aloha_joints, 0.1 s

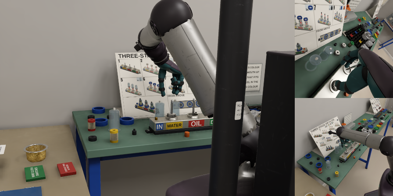R joints -44 33 -59 83 -7 65 72, 568 -65 142, 0 0 -100, 22 -98 0, 44, tips 15 18 124, 24 76 125, 6 76 125, -10 40 66, -21 39 60. Torso joints 585. Base. Camera -509 523 409, 88 -41 -23, -41 -91 2
[-0.773, 0.581, -1.038, 1.455, -0.119, 1.129, 1.265, 0.45, 0.015, 0.018, 0.124, 0.024, 0.076, 0.125, 0.006, 0.076, 0.125, -0.010, 0.040, 0.066, -0.021, 0.039, 0.060, 0.585, 0.000, 0.000, 0.000]

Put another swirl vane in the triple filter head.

[-0.772, 0.580, -1.038, 1.455, -0.118, 1.129, 1.264, 0.45, 0.015, 0.018, 0.124, 0.024, 0.077, 0.125, 0.006, 0.076, 0.125, -0.010, 0.040, 0.066, -0.021, 0.039, 0.060, 0.585, -0.001, 0.003, 0.000]
